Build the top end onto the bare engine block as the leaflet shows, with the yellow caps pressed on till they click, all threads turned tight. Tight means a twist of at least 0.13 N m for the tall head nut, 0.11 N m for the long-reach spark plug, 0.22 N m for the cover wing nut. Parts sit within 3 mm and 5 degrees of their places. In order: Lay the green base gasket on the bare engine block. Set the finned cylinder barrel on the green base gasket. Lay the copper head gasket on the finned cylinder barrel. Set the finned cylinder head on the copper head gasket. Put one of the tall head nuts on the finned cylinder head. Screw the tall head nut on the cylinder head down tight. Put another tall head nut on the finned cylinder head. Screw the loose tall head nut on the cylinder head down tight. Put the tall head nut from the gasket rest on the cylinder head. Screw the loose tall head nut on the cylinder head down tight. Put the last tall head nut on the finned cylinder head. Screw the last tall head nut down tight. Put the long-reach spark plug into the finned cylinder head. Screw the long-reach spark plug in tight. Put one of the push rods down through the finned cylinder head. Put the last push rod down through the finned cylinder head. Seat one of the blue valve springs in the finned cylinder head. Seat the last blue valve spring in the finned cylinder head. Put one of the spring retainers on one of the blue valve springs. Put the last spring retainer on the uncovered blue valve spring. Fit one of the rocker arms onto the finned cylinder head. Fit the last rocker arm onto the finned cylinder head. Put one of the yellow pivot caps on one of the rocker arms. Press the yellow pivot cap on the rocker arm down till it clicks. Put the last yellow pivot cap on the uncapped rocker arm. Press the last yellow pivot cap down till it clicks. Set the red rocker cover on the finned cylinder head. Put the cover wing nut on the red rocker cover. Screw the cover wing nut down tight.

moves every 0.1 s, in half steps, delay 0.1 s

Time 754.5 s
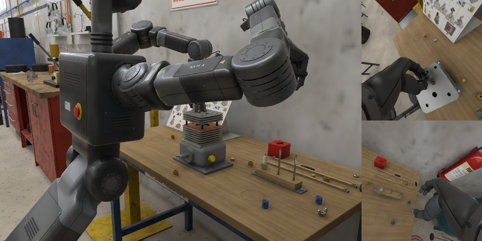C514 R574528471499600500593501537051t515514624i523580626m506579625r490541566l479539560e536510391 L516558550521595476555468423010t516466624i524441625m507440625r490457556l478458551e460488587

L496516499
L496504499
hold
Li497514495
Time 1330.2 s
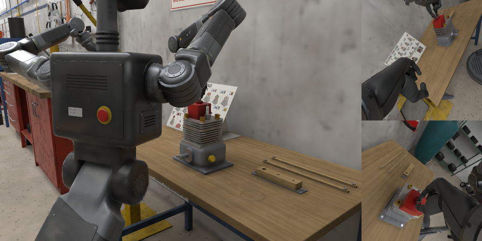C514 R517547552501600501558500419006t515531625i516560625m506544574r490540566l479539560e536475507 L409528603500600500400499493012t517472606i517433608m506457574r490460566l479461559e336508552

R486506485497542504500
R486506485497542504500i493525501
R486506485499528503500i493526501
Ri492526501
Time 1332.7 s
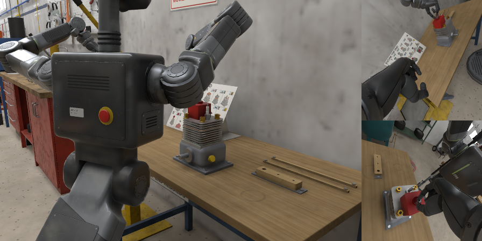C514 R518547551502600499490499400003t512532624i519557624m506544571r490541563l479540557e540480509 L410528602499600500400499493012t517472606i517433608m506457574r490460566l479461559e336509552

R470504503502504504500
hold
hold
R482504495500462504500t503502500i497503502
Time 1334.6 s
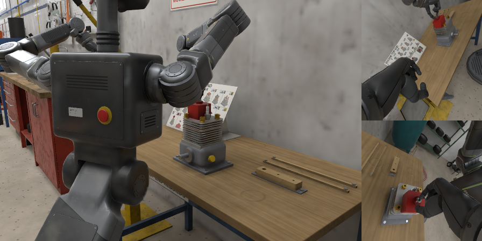C514 R517547551501600501526501403010t515526624i516559623m506544574r490541566l479540559e540479509 L409528603500600500400499493012t517472606i517433608m506457574r490460566l479461559e336508552

R496476491i497512501
R506456495500492500500t500493500i502493500
R519448493498474501500t500488500i503493499e496474482
R528452489500456500500t500484500i503501499e492462470
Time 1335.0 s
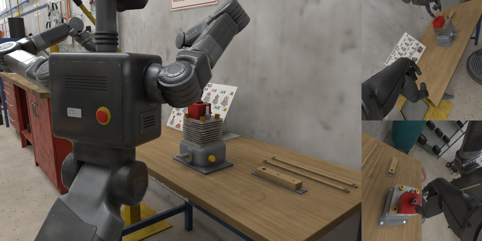C514 R516543549501600500528500404024t515525624i512584626m506544574r490541566l479540559e540478507 L409528602500600500400500493012t517472606i517433608m506457574r490460566l479461559e336508552

R531464482500446500500t500486500i501506499e496460464
R532476480500442500500e506468462
R534480479500438500500e505464455
R537484480500438500500e510470453
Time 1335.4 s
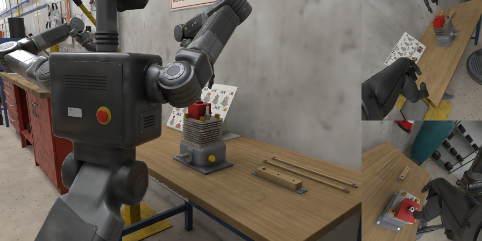C514 R522535547500600500559500419042t515508624i515586625m506544574r490541566l479540559e540471500 L409528603500600500400500493012t517472606i517433608m506457574r490460566l479461559e336508553

R537484480500438500500e522480449
R535484481500438500500
R535484481500438500500
R537484480500438500500
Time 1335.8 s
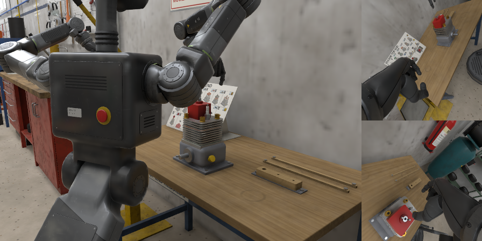C514 R529532544500600500588500452043t515507624i515586625m506544574r490541566l479540559e545466490 L409528603500600500400500493012t517472606i517433608m506457574r490460566l479461559e336508553

R535484481500438500500
R535484481502440499500e543510432
R535484481502438499500
R535484481500438500500
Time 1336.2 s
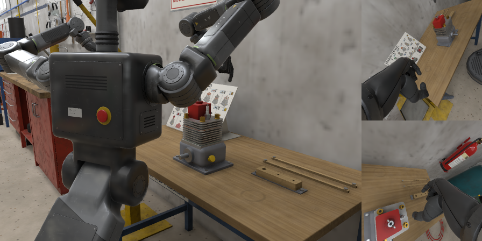C514 R537529540500600500600500494043t515507624i515586625m506544574r490541566l479540559e555468477 L409528603500600500400500493012t517472606i517433608m506457574r490460566l479461559e336508553

R535484481500438500500
R535484481500440500500
R535484481499440498500
R533486482499442498500
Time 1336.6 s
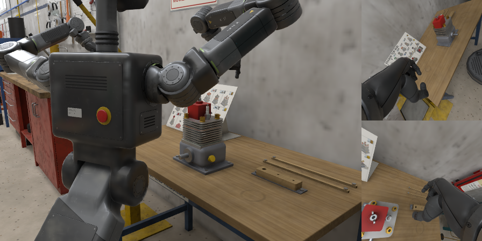C514 R544526536500600500591500542043t515507624i515586625m506544574r490541566l479540559e567478458 L409528603500600500400500493012t517472606i517433608m506457574r490460566l479461559e336508553

R531486482500446500500
R526488485500456500500
R520492490500466500500
R513494494500478500500
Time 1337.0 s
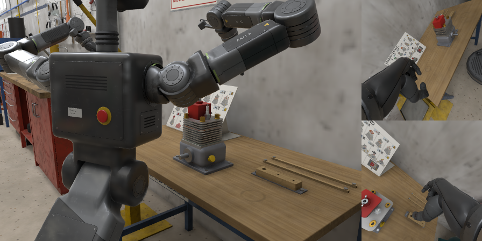C514 R550524533500600500573500568043t515507624i515586625m506544574r490541566l479540559e572486448 L409528602500600500400500493012t517472606i517433608m506457574r490460566l479461559e336508553

R505498497500490500500
hold
hold
hold
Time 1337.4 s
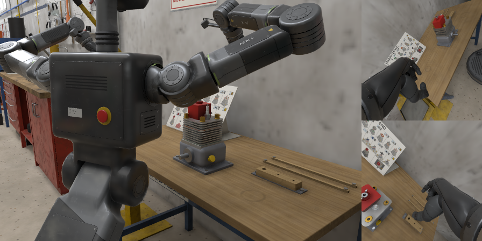C514 R551523533500600500566500576043t515507624i515586625m506544574r490541566l479540559e573490445 L409528602500600500400500493012t517472606i517433608m506457574r490460566l479461559e336508553

hold
R502500499
hold
hold
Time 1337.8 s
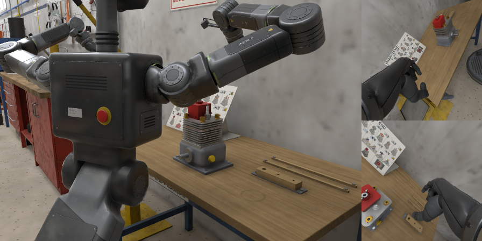C514 R551523533500600500566500575043t515507624i515586625m506544574r490541566l479540559e573490446 L409528602500600500400500493012t517472606i517433608m506457574r490460566l479461559e336508553

hold
hold
hold
hold
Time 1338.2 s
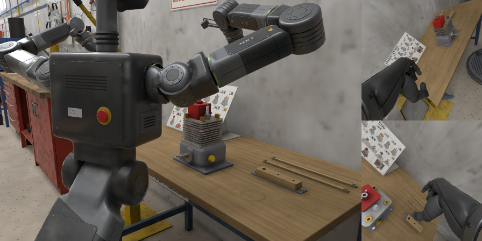C514 R551523533500600500566500575043t515507624i515586625m506544574r490541566l479540559e573490446 L409528602500600500400500493012t517472606i517433608m506457574r490460566l479461559e336508553

done
